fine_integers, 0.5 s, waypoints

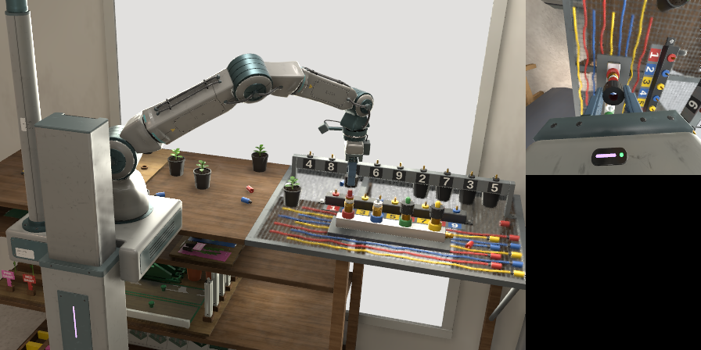R 395 -551 166, -1 0 -100, 98 19 -1, 36. Base. Camera -1423 -759 962, 89 23 -40, 26 -97 3
39456,-55121,16649,-19962,-24230,112,3600,0,0,0

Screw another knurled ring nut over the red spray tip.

39469,-55029,13360,-20408,-23805,26,2567,-2,0,8
